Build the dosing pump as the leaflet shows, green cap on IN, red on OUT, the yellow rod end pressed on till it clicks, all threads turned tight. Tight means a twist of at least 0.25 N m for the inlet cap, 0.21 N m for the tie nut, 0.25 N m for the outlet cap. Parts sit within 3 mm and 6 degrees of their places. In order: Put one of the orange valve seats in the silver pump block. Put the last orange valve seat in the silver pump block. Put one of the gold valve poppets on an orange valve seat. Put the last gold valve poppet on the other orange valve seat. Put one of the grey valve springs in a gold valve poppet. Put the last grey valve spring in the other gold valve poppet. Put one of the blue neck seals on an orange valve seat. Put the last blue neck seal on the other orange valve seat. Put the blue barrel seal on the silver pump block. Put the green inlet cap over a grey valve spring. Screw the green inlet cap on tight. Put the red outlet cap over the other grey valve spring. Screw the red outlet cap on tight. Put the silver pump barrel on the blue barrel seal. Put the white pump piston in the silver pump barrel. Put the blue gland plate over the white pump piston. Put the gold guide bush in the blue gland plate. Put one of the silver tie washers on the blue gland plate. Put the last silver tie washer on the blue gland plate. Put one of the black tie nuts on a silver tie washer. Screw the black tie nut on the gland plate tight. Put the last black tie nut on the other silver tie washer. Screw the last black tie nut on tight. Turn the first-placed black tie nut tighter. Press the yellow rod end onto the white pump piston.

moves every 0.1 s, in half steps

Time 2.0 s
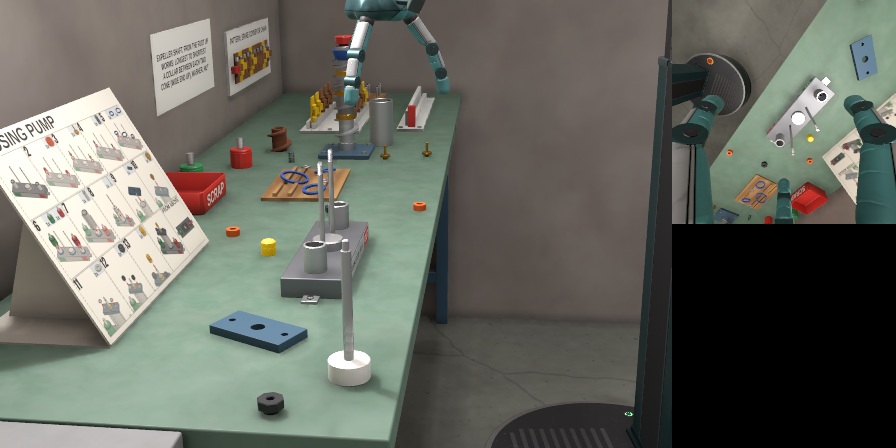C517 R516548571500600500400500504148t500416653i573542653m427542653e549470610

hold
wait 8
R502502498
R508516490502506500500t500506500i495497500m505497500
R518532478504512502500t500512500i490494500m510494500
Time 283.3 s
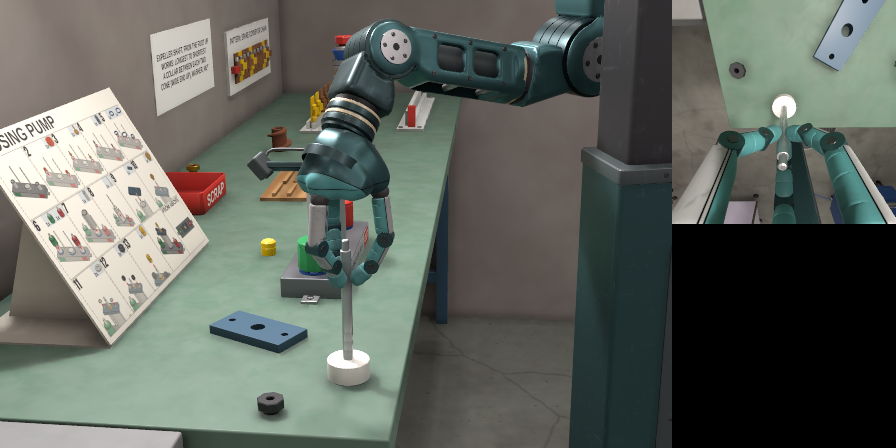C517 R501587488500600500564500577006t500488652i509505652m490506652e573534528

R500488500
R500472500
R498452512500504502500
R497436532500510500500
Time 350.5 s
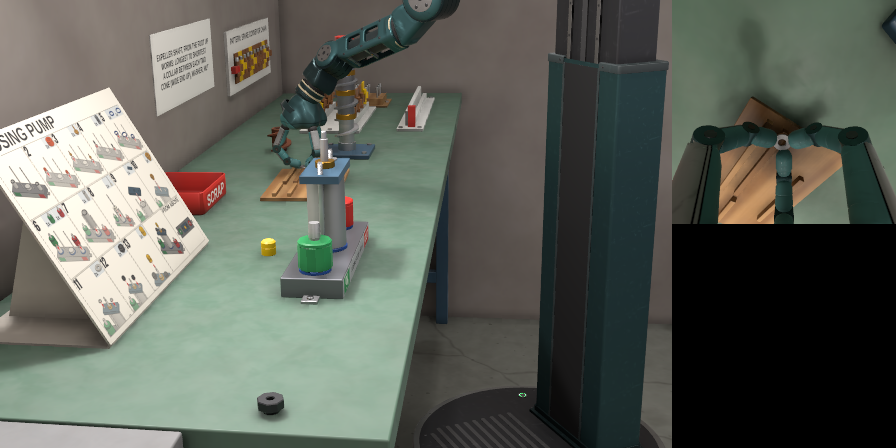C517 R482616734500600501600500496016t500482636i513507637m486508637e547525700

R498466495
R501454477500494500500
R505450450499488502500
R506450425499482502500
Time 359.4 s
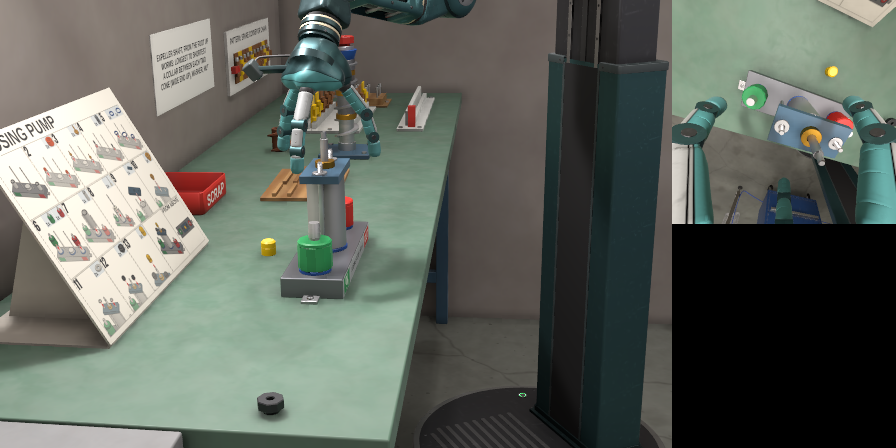C517 R493570575498600501534499594143t500422653i570540653m430540653e546519638

R497440535t500509500i491495500m510494500
R496454563501496498500t500505500i491495500m509495500
R496474585499490497500t500504500i491495500m510494500
R497496598499488497500t500504500i491495500m510494500
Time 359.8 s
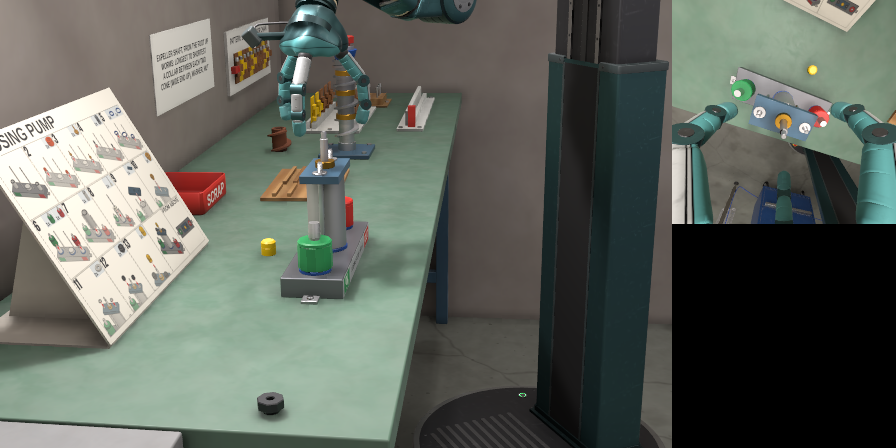C517 R492560587499600500531500595117t500432653i558534653m443533653e546523644

R499514603499486497500t500505500i491495500m510494500
R504530603499486497500t500507500i491495500m510494500
R507540600498486499500t500508500i491495500m510494500
R511548597498486499500t500508500i491495500m510494500
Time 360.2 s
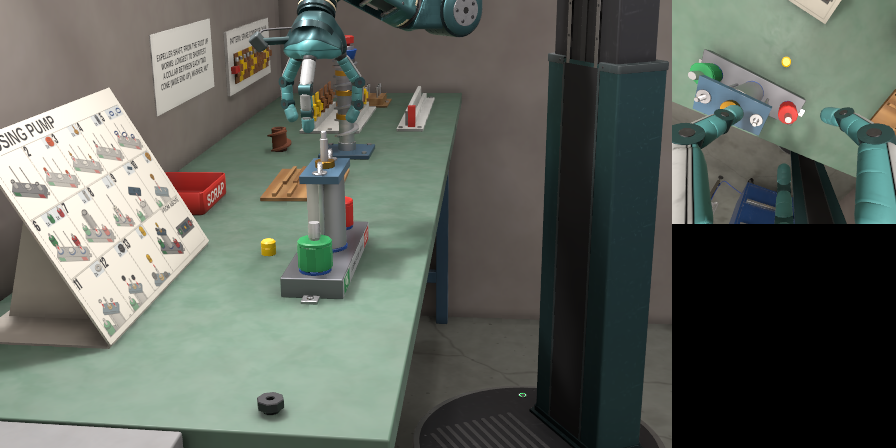C517 R493566609499600499521502598094t500440653i547527653m455526653e551529658

R511552595498486499500t500508500i490494500m510494500
R512554593499486497500t500508500i490494500m510494500
R510554592498486499500t500508500i490494500m511494500
R508554592500486500500t500510500i489494500m511494500
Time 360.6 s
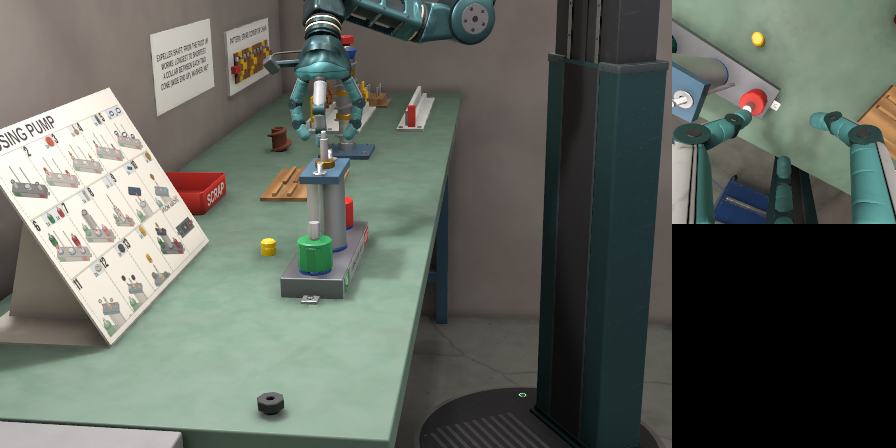C517 R495577630500600496510504599070t500450653i536521653m467519653e559533668

R507556591502486501500t500512499i489494499m505497499
R506562587503484499500t500512499i494497499m505497499
R504568581503486499500t500513500i496498500m502499500
R502574565504486501500t500501499i497498499m503498499
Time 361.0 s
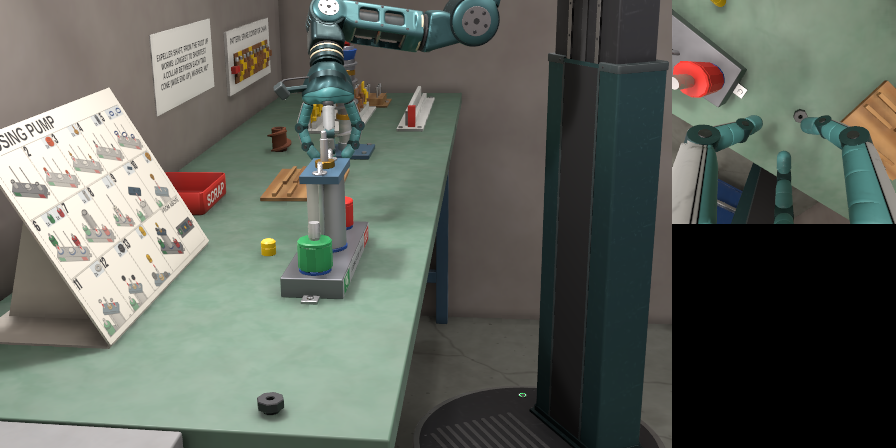C517 R497591649501600497500503600048t500465652i527516652m474515652e562534674

R500578548506488502500t500503499i491495498m508496498
R500566528504490500500t500504500i499500500m501500500
R500546511504492500500t500503500i499499500m501499500
R501524503t500506499i496498498m504498498
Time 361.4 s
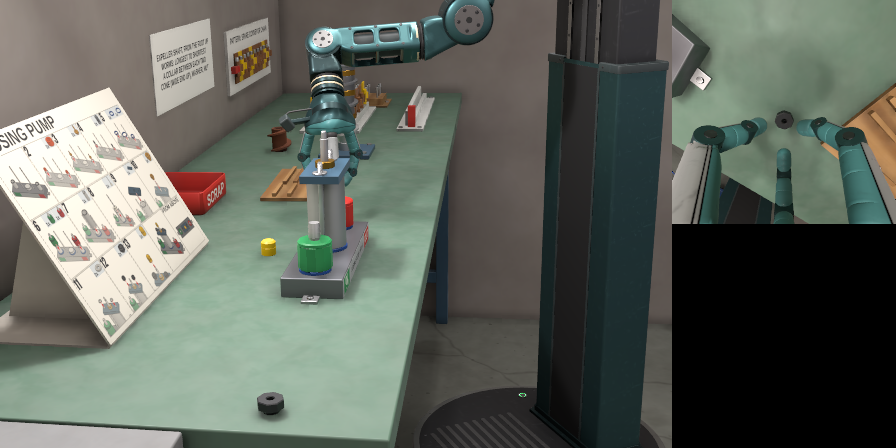C517 R497605656501600500492500600039t500469652i523513652m477513652e560534675

Rt500502501i502501501m498501501
Rt500501500i499500500m501500500
Rt500499501i504502502m496503502
hold
hold
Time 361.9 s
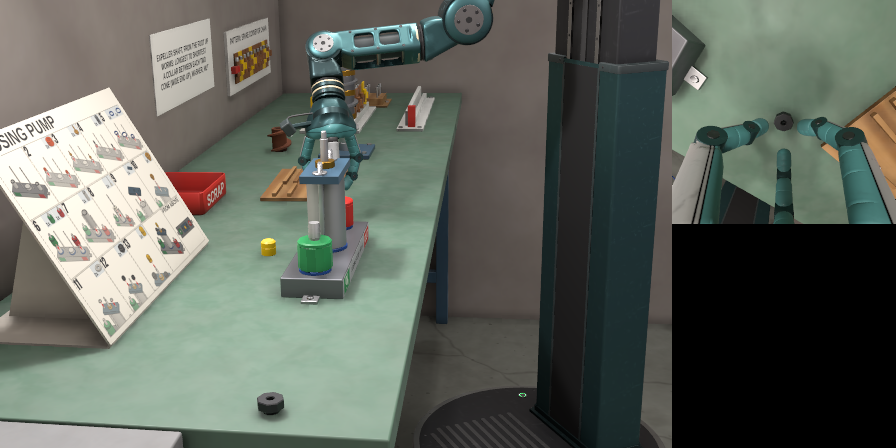C517 R497605656501600500491500600040t500470652i524514652m476514652e560534675

R500512500
R500524500
R498534499
R498536499
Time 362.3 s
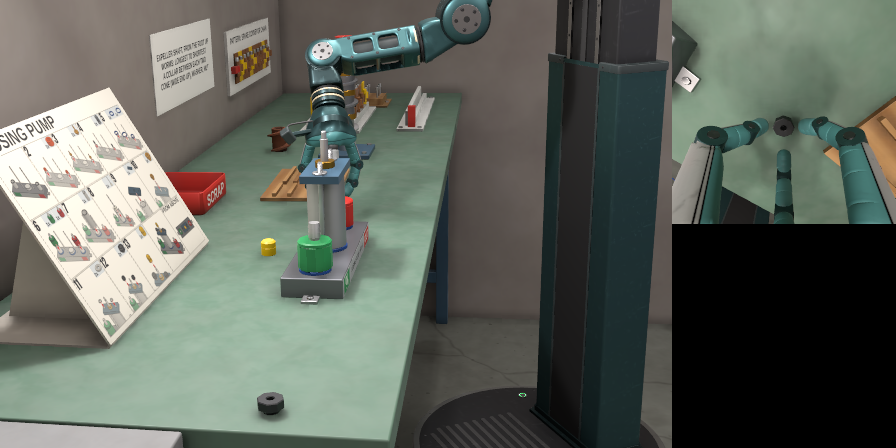C517 R497610656501600500491500600041t500470652i525514653m475514653e558533675

R500532500
R500522500
R500510500
hold
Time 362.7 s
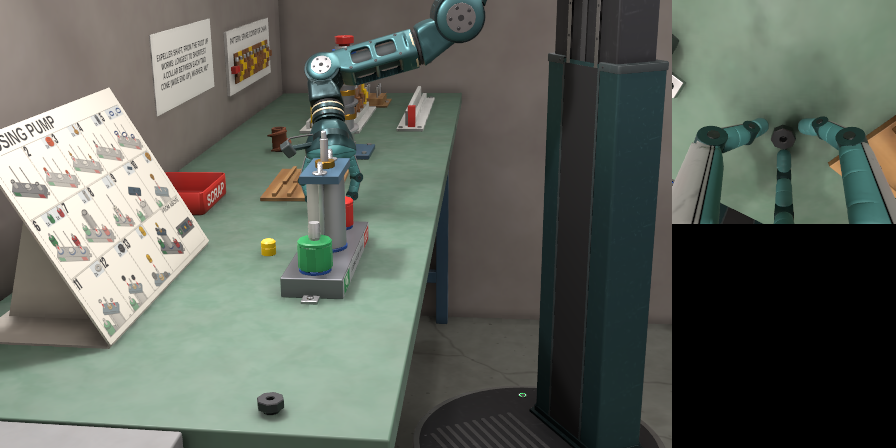C517 R497615656501600500491500600041t500470652i525514653m475514653e556533675

hold
hold
Rt500503500i497498500m503499500
Rt500505500i495497500m504497500
Rt500505500
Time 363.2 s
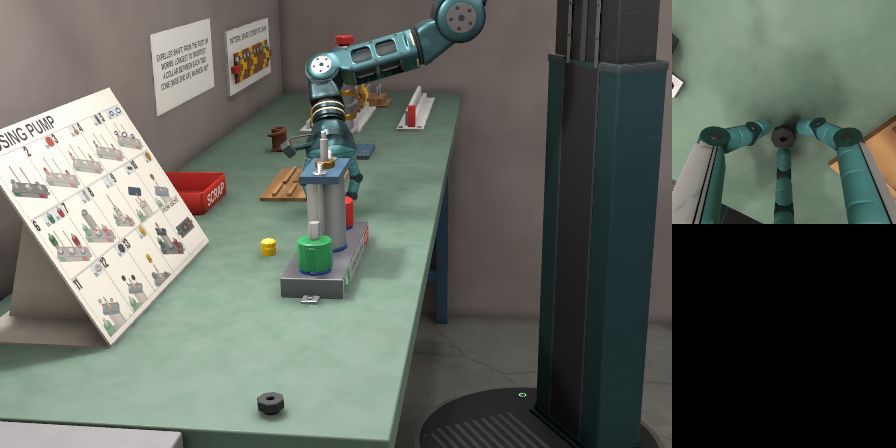C517 R497615656501600500491500600034t500474652i522512653m478513653e556533675

Rt500505500i495497500m505497500
Rt500505500i495497500m505497500
Rt500505500i495497500
Rt500505500i497498500m502499500
Rt500504498i494497497m505497497
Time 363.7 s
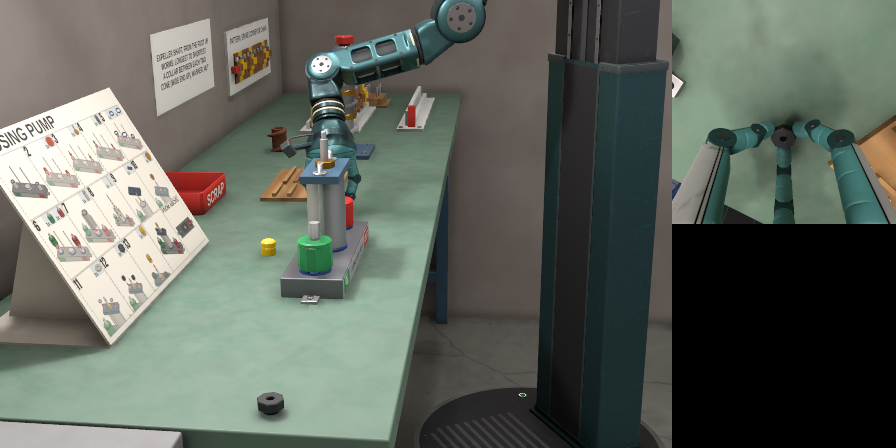C517 R497615656501600500491500600026t500479653i518510654m481511653e556533675

Rt500507496i489494494m511494494
Rt500510494i485491491m515491492
R500498500m514492493
R500482500
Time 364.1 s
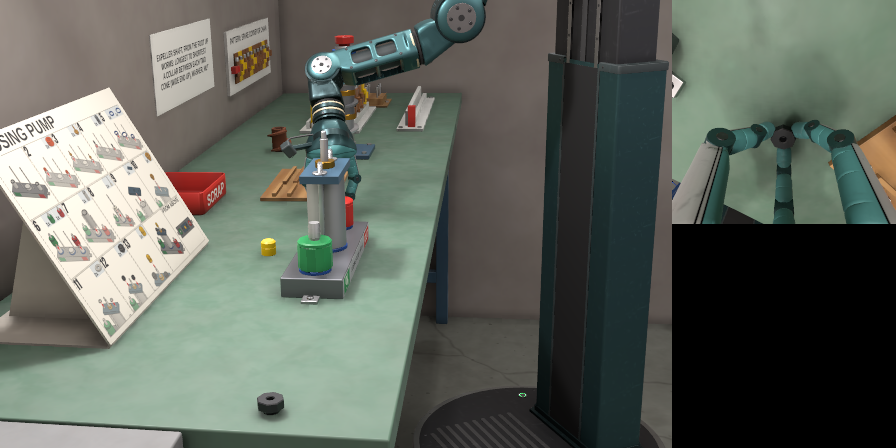C517 R497615656501600500491500600023t500479652i516509652m483510652e556533675

R500460496t500510496
R497438480
R497422460501498498500
R494418439499496497500
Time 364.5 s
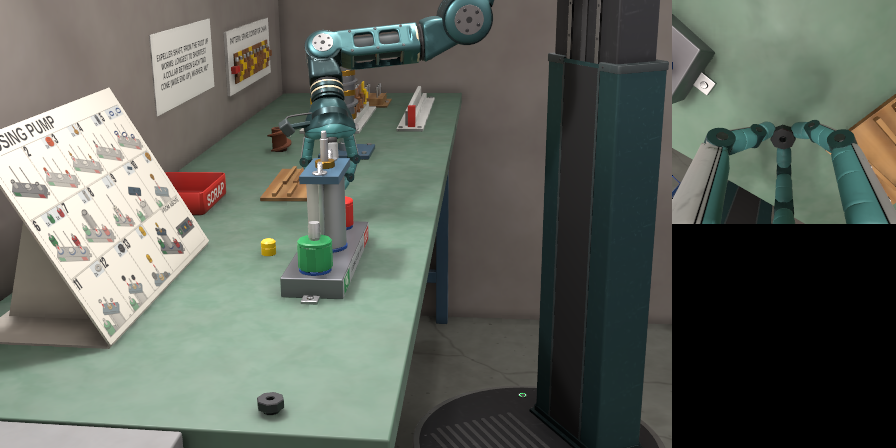C517 R497603652501600501491499600023t500479652i516509652m483510652e559534674

R492422423
R492428413
R493432411500498500500
R495434410498496499500
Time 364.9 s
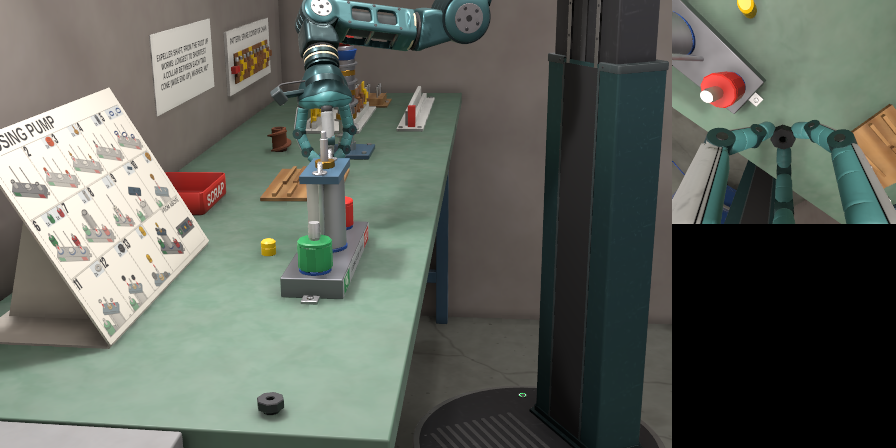C517 R495586634501600501489500599023t500479652i516509652m483510652e556532668

R497434410498496499500
R499432411
R501432412499498502500
R502434410499496502500
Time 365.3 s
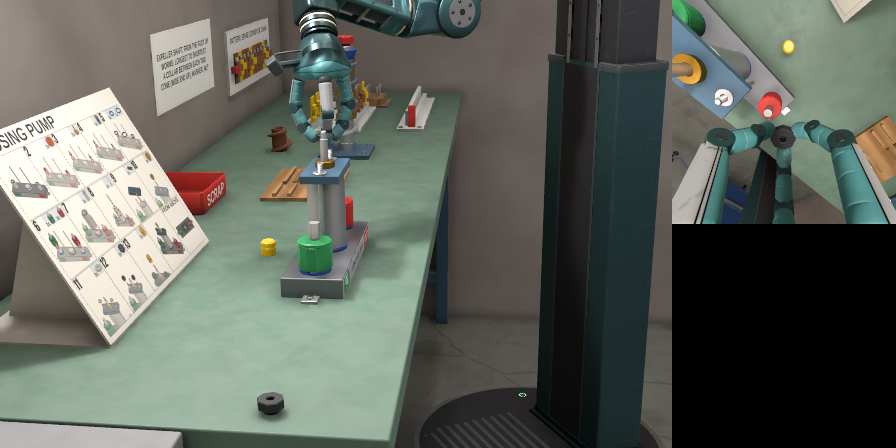C517 R495572614501600500487500599023t500479652i516509652m483510652e550529659

R500438408
R498446402498498499500
R496458397498498499500
R492476396500496500500
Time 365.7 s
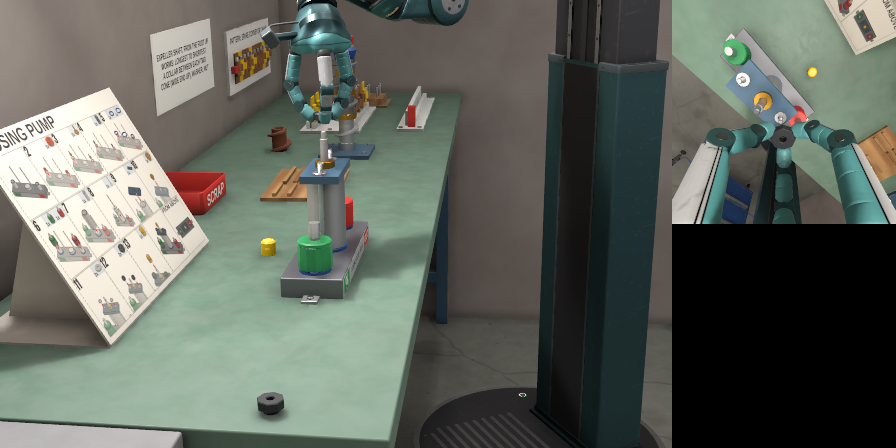C517 R495560593501600500485500599023t500479652i516509652m483510652e543522647

R491494399
R491520421
R492540445500498500500
R496548473
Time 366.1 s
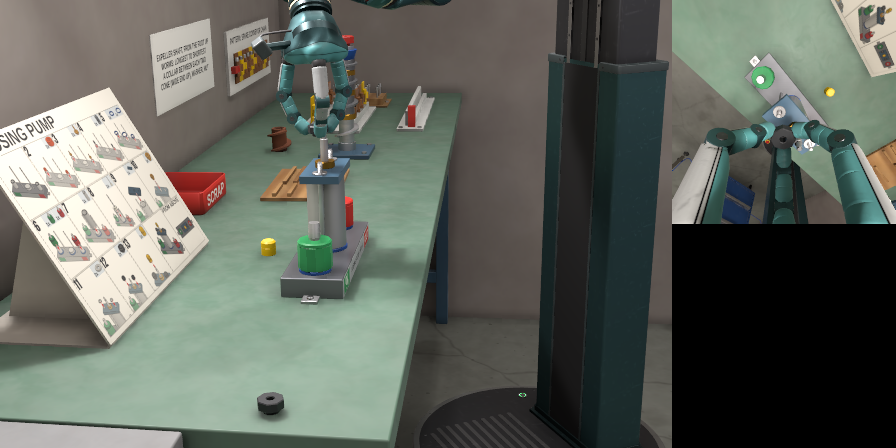C517 R493563575501600501483499599023t500479652i516509652m483510652e538513636

R497544490
R499528502
hold
hold
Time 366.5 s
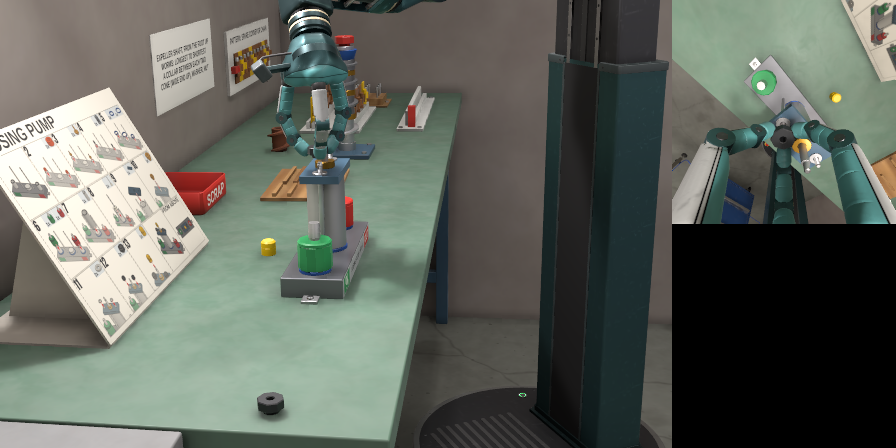C517 R493570574501600501483499598023t500479652i516509652m483510652e538512635

hold
R500502500497500501500
R502504501497500503500i487492493m512491494
R502510501
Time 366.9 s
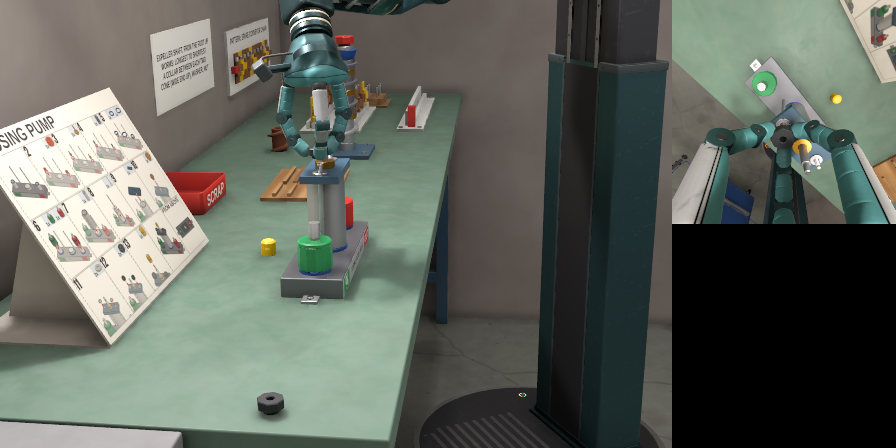C517 R493570574500600499483501598023t500479652i516509652m483510652e539513636

R502516501i487492493m512491494
R502520501i487492493m512491494
R500518500i487492493m512491494
R499516502i487492493m512491494
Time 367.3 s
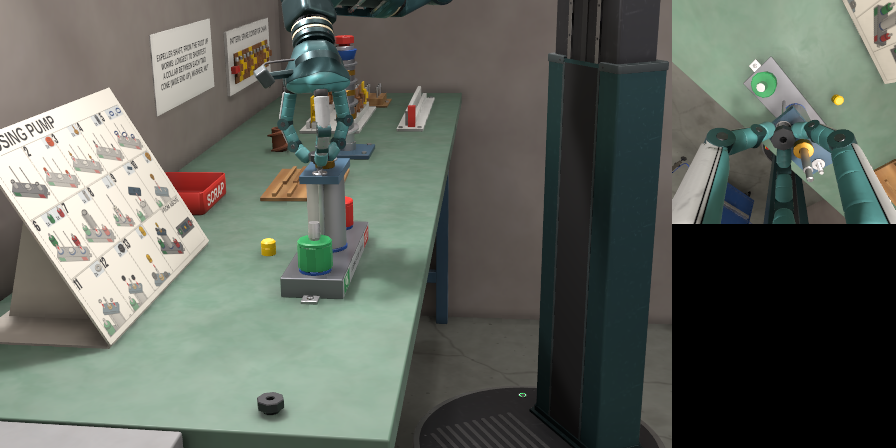C517 R493572574500600499483501598023t500479652i516509652m483510652e539513636

Ri487492493m512491494
Ri487492493m512491494
Ri487492493m512491494
R500500500i488492494m512491494
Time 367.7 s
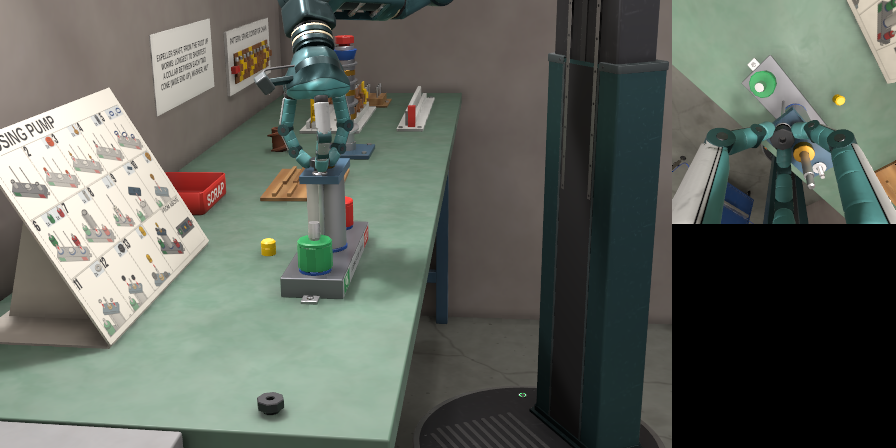C517 R493574574500600500482500598023t500479652i516509652m483510652e539514636

Ri488492494m512491494
Ri488492494m512491494
Ri488492493m512491493
Ri488492493m512491493
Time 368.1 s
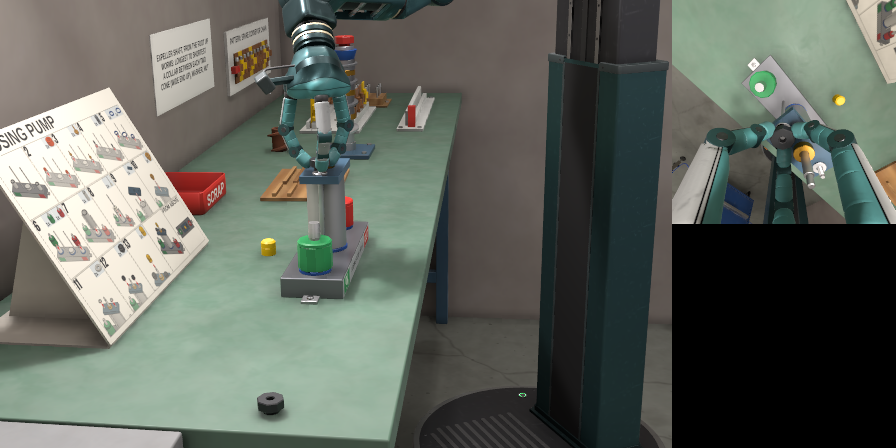C517 R493574574500600499482501598023t500479652i516509652m483510652e539514636

Ri488492493m512491493
Ri488492494m512491494
Ri488492494m511491494
Ri489492494m511491494
Rt500505498i494496497m505496497
R498500499t500499500i499500500m501500500
Ri501500500m499500500
Rt500498500i501501500m499501500
R499500497t500498500i502501500m499501500
Rt500497500i503502500m498501500
Rt500491500i509505500m492505500
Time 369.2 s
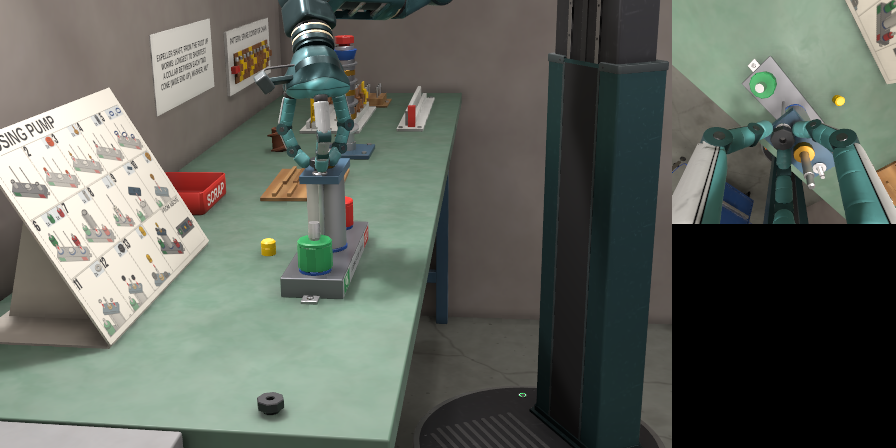C517 R493574574500600499483501598030t500475652i519511652m480512652e539514636

Rt500486500i514508500m485509499
Rt500483500i517510500m483510500
Rt500487500i514508500m487508500
hold
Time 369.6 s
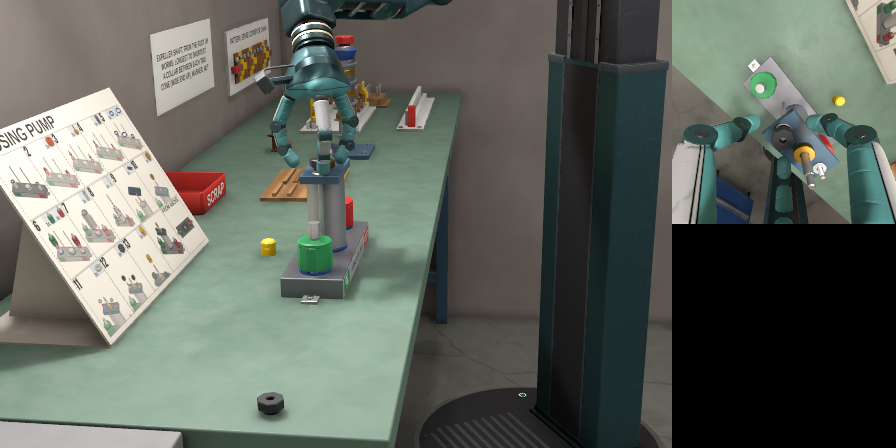C517 R493574574500600499483501598067t500458652i535520653m464521652e539514636

hold
hold
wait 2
R499498502
hold
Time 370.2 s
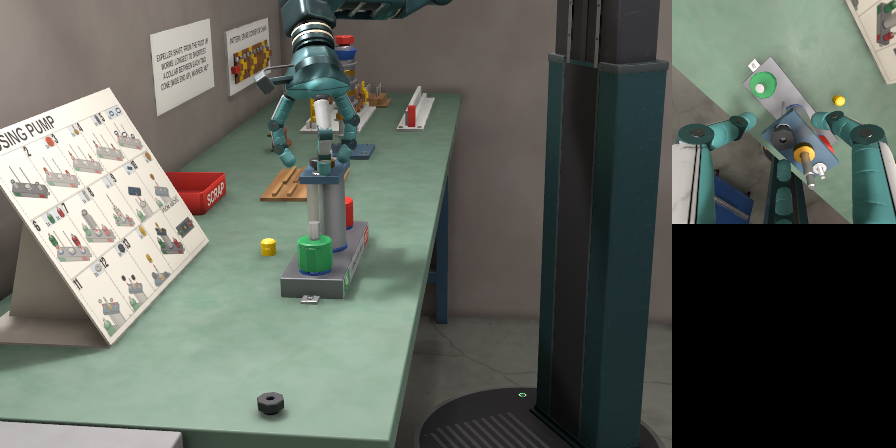C517 R493574574500600499482501598073t500455652i539522653m461523652e539514636

R500498500500498500500
R503500499
R503500499500496500500
hold
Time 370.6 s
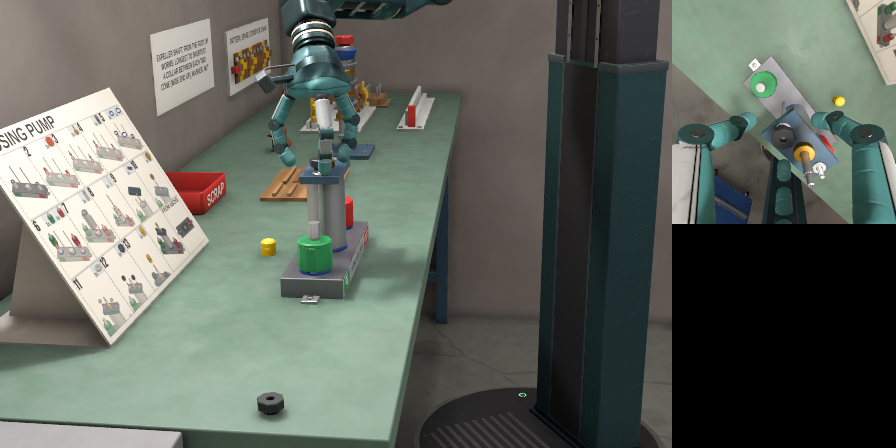C517 R493574574500600499481501598073t500455652i539522653m461523652e539514636

R500500500501496498500
R502500501
R503500499500496500500
hold
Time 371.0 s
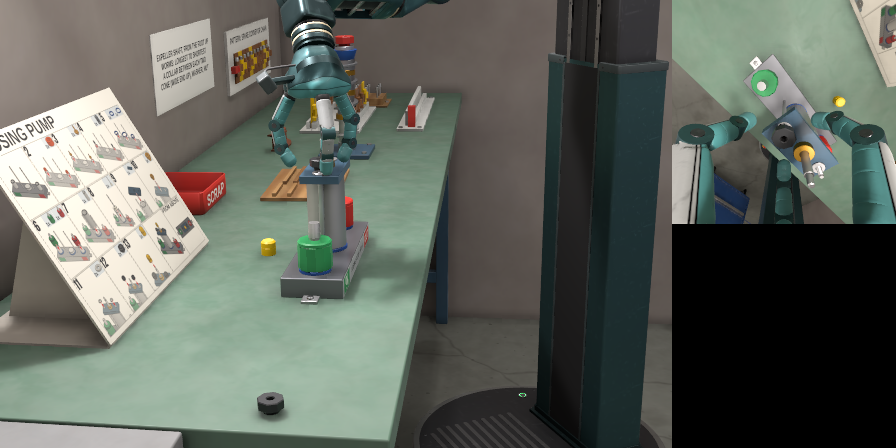C517 R493574574500600500478500598073t500455652i539522653m461523652e538513636

R501498498500496500500
hold
R500500500500498500500
R502500501500496500500
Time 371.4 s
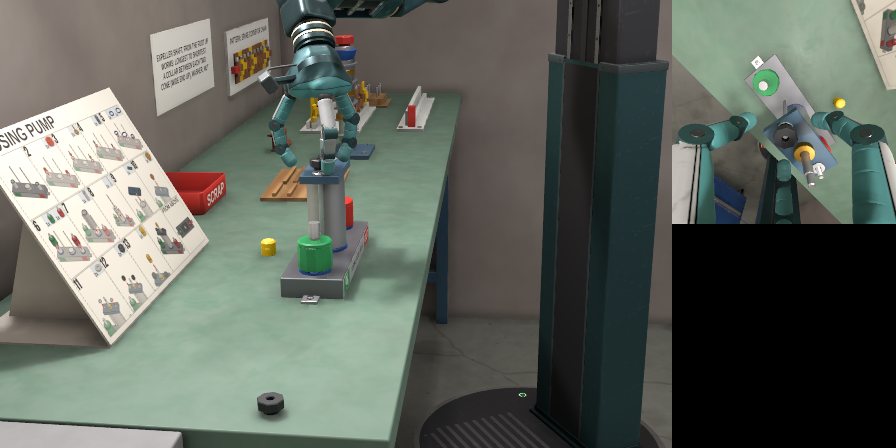C517 R494574574500600500476500597073t500455652i539522653m461523652e538513635

R503500499
R513500477500498500500
R532500446
R543498461
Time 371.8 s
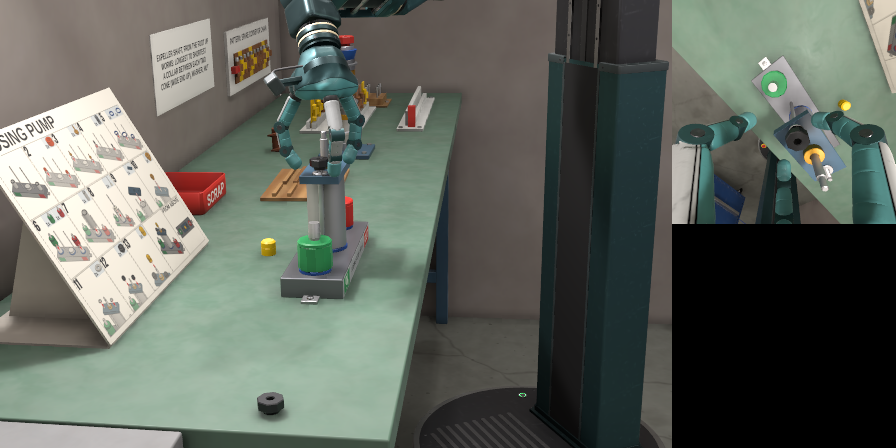C517 R497574569500600500474500597073t500455652i539522653m461523652e539511632

R546500510
R529500551
R511498574
R485498552i490494499
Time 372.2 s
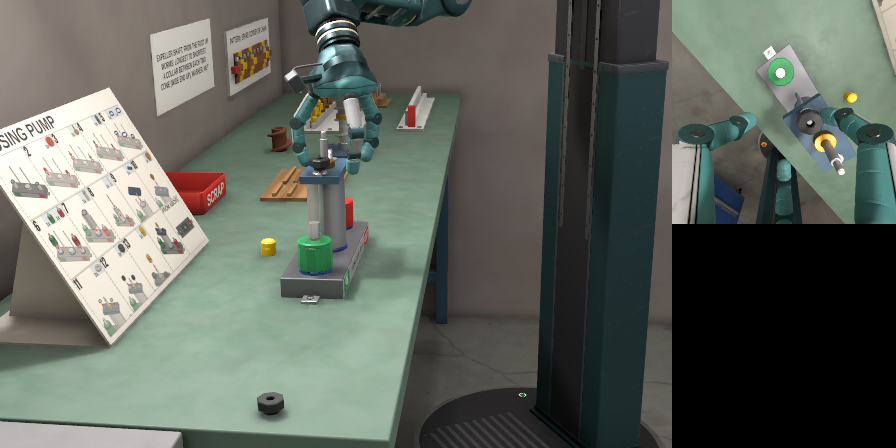C517 R502574575500600500474500597079t500455652i546526653m461523652e545519639

R450500501i491495499
R457502452i498499500
R502504425
R535504451
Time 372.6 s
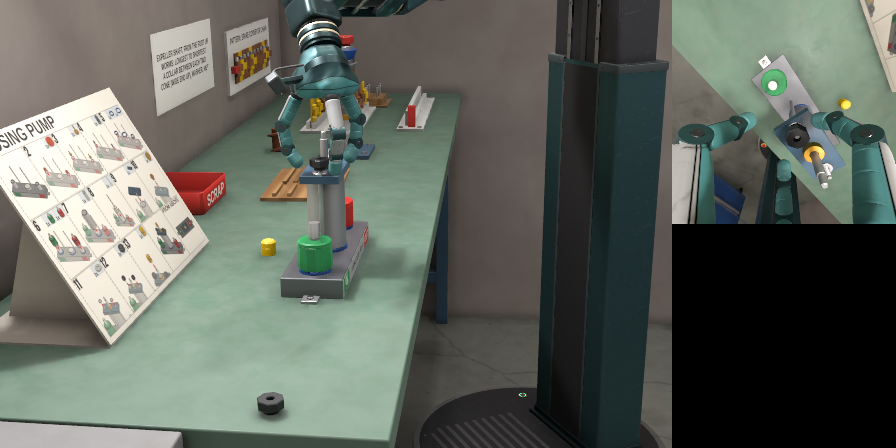C517 R497574569501600500474500597073t500455652i539522652m461523652e539511632

R546500510
R533496556
R512494576
R484496552i489494499
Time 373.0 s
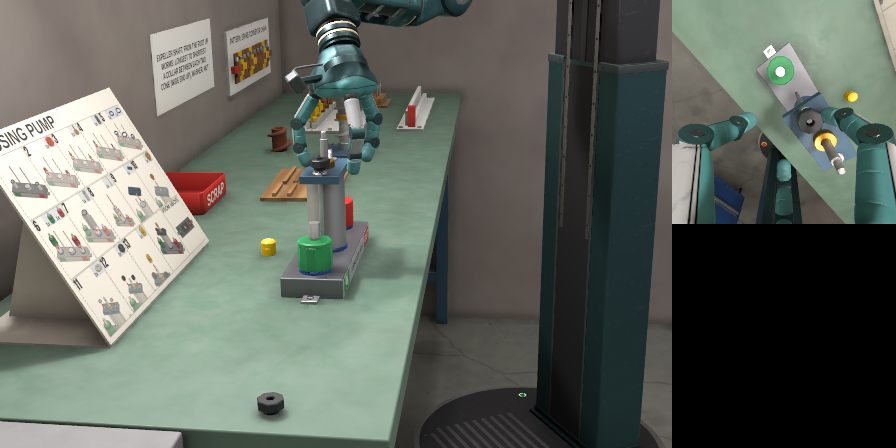C517 R502574575500600500474500597079t500455652i546526653m461523652e545519639

R448500496i491495499
R457504451i498499500
R502506425
R536504454
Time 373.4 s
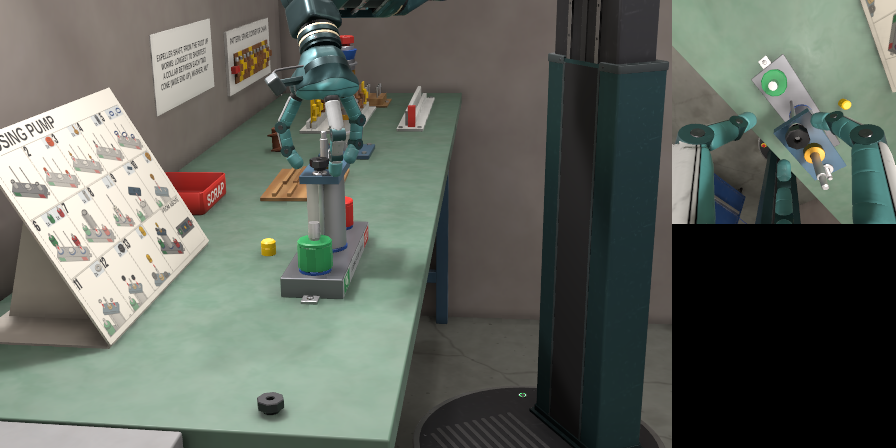C517 R497574568501600500474500597073t500455652i538522652m461523652e539511632

R545498512
R533494557
R513494574
R484496550i489494499
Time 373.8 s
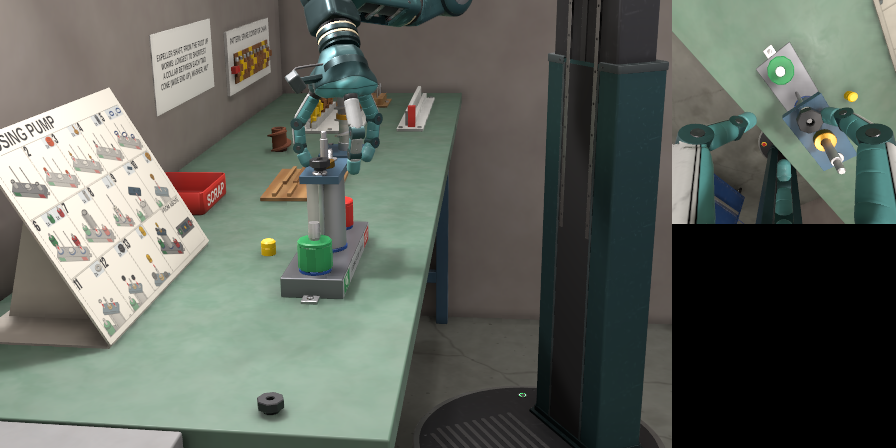C517 R502574575500600500474500597079t500455652i546526653m461523652e545519639

R447500498i491495499
R444504473i498499499
R470504479
Ri501501500
